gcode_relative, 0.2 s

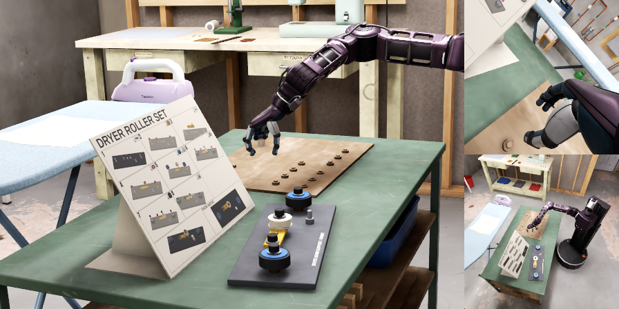R 589 -376 97, 0 0 -100, 77 -63 0, 42, tips 13 12 105, 20 67 106, 5 66 105, -8 34 56, -18 33 50. Base. Camera 1510 1232 609, -44 -86 -27, -88 47 -5

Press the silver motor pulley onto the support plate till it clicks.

G91 G1 X-17.6 Y-42.5 Z-3.5 A-0.4 B0.2 C-3.4 S42.6
